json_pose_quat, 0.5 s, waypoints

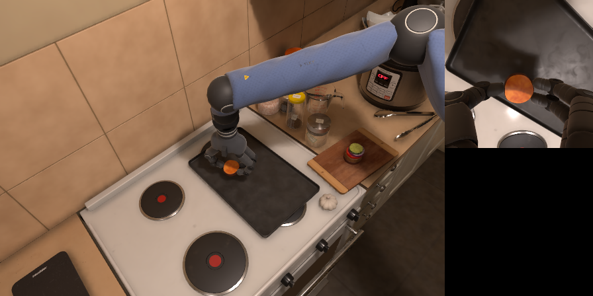R 881 -150 971, 0 0 -100, -87 -50 0, 48, tips 0 -37 160, 15 33 160, -15 33 160. Base. Camera 370 254 1836, 52 -39 -76, -68 -73 -10
{"arm": {"position": [0.881, -0.150, 0.971], "rotation": [0.001, -0.865, 0.502, -0.001], "gripper": 0.048, "thumb": [0.000, -0.037, 0.160], "index": [0.015, 0.033, 0.160], "middle": [-0.015, 0.033, 0.160]}, "base": [0.000, 0.000, 0.000]}

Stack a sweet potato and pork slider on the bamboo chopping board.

{"arm": {"position": [0.776, -0.294, 1.031], "rotation": [0.001, -0.894, 0.447, -0.003], "gripper": 0.032, "thumb": [0.000, -0.034, 0.159], "index": [0.015, 0.031, 0.159], "middle": [-0.015, 0.030, 0.159]}}
